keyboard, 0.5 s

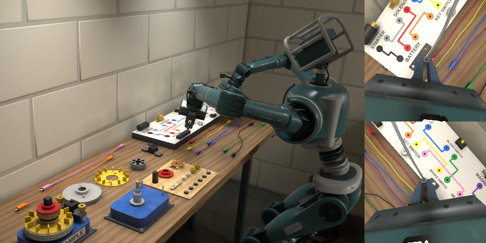R 214 602 1928, -52 84 -11, -50 -20 84, 11. L 65 613 1655, -11 87 48, 98 17 -8, 11. Base. Camera 1523, 2 34 94, 100 -6 0

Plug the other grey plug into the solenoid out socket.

R> a102 r6 s67 k14 e9 j9 x10 L> a51 r6 w25 i16 q7 l6 x11
